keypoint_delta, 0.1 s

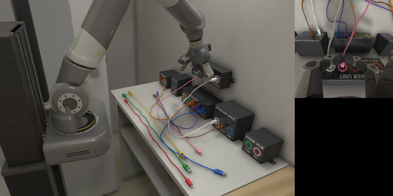R 259 437 1022, 28 95 16, -41 -3 91, 0, tips 0 -14 158, 30 127 154, 0 8 160, -30 126 156. Camera 648, 0 47 88, 100 0 0

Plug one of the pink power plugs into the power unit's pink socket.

R506499501502500503501500502t500503498i500500500m500495497r500500500
